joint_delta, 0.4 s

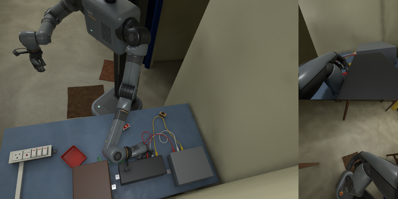R joints 12 49 -27 132 50 -110 148, 437 -193 169, 7 56 -83, -6 -82 -56, 6, tips 17 30 108, 25 62 109, 6 44 75, -13 40 67. L joints 24 16 27 43 -49 -108 153, 364 602 43, -24 52 -82, 93 -11 -35, 0, tips 13 -38 106, 25 -55 109, 6 -45 63, -14 -43 56. Torso joints 723. Base. Camera 659 653 1049, -50 -24 -83, -62 77 15

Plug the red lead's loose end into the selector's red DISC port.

R506497496495500498501499t500500500i500500500m500500500r500500500 L510504496473496523556500t507482490i498519486m500500501r500500500 B500500500
